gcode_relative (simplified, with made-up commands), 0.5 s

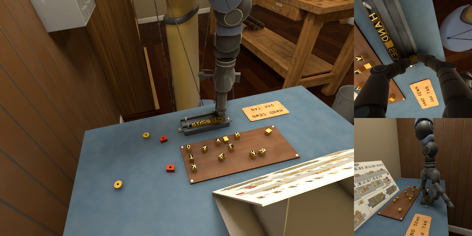R 253 -619 48, 0 0 -100, -15 99 0, 65, tips 0 -16 177, 15 17 179, -15 125 156. Base. Camera 353 -1179 528, -34 65 -68, 92 38 -10

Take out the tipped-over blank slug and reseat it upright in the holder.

G91 G1 X-0.8 Y0.0 Z-0.5 A0.0 B0.0 C0.0 S86.0
M100 (thumb) 0.0 -20.9 -0.7
M100 (index) 0.0 12.0 2.0
